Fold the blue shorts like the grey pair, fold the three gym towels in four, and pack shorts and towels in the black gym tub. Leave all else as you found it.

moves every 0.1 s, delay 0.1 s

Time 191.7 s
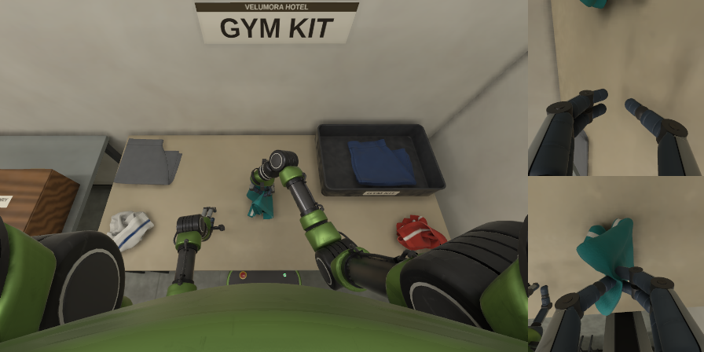C564 R497716332500600491600500500000t500492643i512507645m488509646e548653258 L442739313507574567500567426024t500521645i512480646m488480646e448649211 E500564

hold
R500499499500500500500
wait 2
Lt500501500i500498500m500499500
R501496500 Lt500510500i500490500m500491500
R501493500 Lt500512500i500488500m500489500
R500489501501501500500
R500486501 L501498500
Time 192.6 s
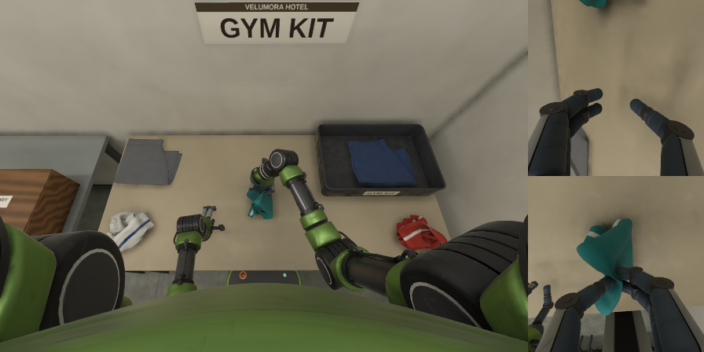C564 R497715332500600491600500500000t500492643i512507645m488509646e548653258 L442739313507574567500567426038t500528645i512473647m488473646e448649211 E500564

R500483502502500501500
R500480502502500501500 L500497500
R501477502503499501500 L500498499
R501475502503499500500 L500497499
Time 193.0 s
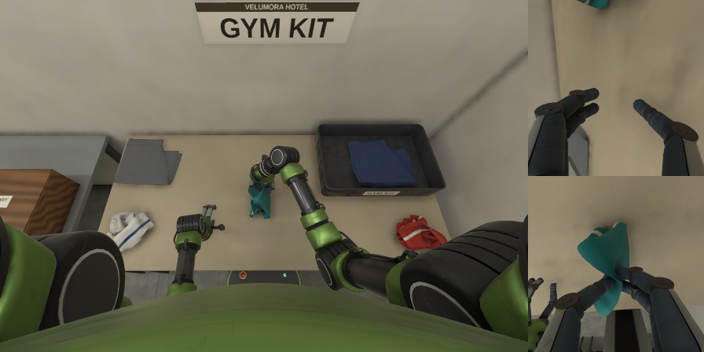C564 R497709333499600493600501500000t500492643i512507645m488509646e548653257 L442738313507574567500567426048t500533645i512468647m488469646e448649211 E500564

R502474502504498500500 L500497499
R503474501504498499500 L500496499
R505475500504498499500 L501496499
R506477498503497498500 L501495499
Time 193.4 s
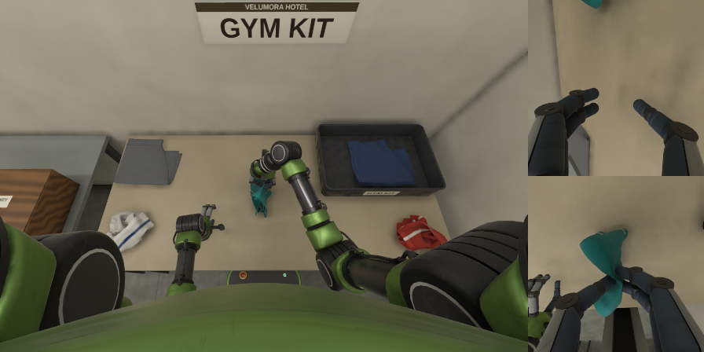C564 R498700334499600498600501503000t500492643i512507645m488509646e549653257 L442737313507574567500567426048t500533645i512468647m488469646e448649211 E500564

R507480498503496498500 L501495500500499498500
R507482498504494497500 L502494500500498497500
R508483499506492497500 L503492500500497495500
R508484499507489497500 L504491500501496494500
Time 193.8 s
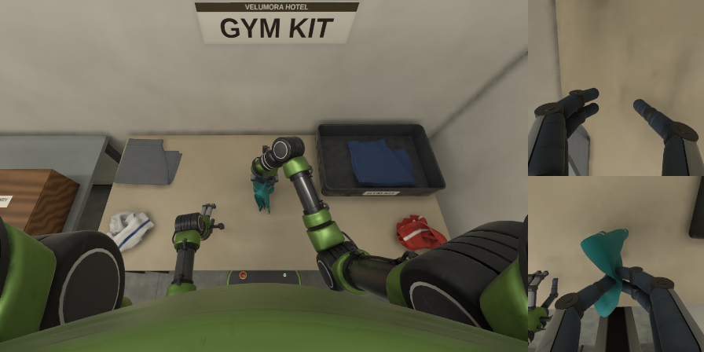C564 R500694334502600503600498508000t500492643i512507645m488509646e549653256 L443736314508574567502567426048t500533645i512468647m488469646e448649211 E500564

R508486500508488497500 L505490500501495492500
R508486501508486496500 L506489500501495491500
R507487502509485496500 L507487500501494489500
R507487503510483496500 L507487501502494488500
